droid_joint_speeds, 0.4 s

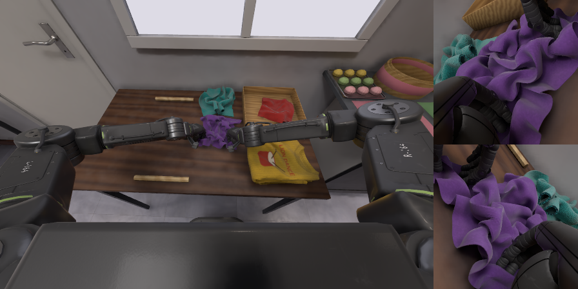R joints 81 36 -116 111 29 -49 80, 480 -69 773, 0 1 -100, 91 41 0, 23, tips 12 20 105, 18 56 106, 4 56 105, -11 56 103, -23 58 92. L joints 66 42 -96 106 36 -47 51, 498 81 773, 1 0 -100, -84 54 -1, 24, tips 12 -21 105, 17 -59 106, 3 -56 105, -11 -56 102, -23 -60 92. Torso joints 680. Base. Head 0 58. Camera 120 0 1336, 53 0 -85, 0 -100 0

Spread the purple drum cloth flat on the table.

[0.00, 0.00, 0.00, 0.01, 0.00, -0.01, 0.00, 1.00, 0.006, 0.068, -0.027, -0.002, -0.045, -0.015, 0.000, -0.027, -0.008, 0.000, -0.013, -0.001, 0.000, -0.018, 0.001, 0.00, 0.00, 0.00, 0.01, -0.01, -0.01, 0.01, 1.00, 0.005, -0.050, -0.018, 0.000, 0.031, -0.009, 0.000, 0.016, -0.006, 0.000, 0.014, 0.000, 0.001, 0.020, 0.000, 0.000, 0.000, 0.000, 0.000, 0.00, 0.00]
